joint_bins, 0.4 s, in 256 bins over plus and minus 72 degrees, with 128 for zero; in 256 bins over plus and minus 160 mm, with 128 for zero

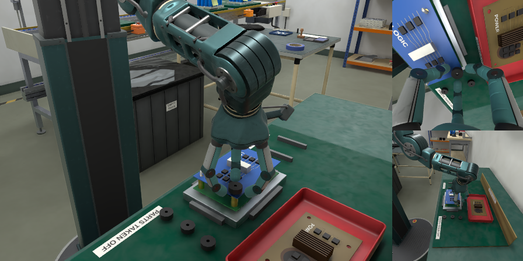R joints -3 34 46 27 -110 43, 497 69 85, 1 0 -100, 79 -62 0, 36, tips 0 -26 153, 23 13 152, -23 13 153. Torso joints 825. Base. Camera 849 -243 428, -75 49 -46, 55 84 0

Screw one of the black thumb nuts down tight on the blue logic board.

117 139 106 80 124 51 62 128 128 128 128 128 128 128 128 128 128 128 128 128
